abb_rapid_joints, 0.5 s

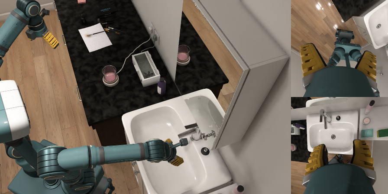R joints 51 -25 -3 114 6 48 -24, 272 -523 1247, 47 -22 -85, -58 -80 -12, 60. L joints -32 11 -8 61 -19 115 17, 435 180 1435, 0 0 -100, 0 -100 0, 87. Torso joints 113. Camera -192 -642 2330, 50 26 -82, 43 -90 -2
T_ROB_R: MoveAbsJ [51.3,-25.3,-2.8,114.2,5.6,48.1,-24.0], vmax, fine, tool0;
T_ROB_R: g_MoveTo 60.2;
T_ROB_L: MoveAbsJ [-31.7,11.4,-8.3,60.6,-18.5,115.2,16.5], vmax, fine, tool0;
T_ROB_L: g_MoveTo 87.0;
Set_torso [113.0];

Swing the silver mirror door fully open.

T_ROB_R: MoveAbsJ [49.7,-28.4,-2.5,123.4,16.2,28.3,-15.2], vmax, fine, tool0;
T_ROB_R: g_MoveTo 59.0;
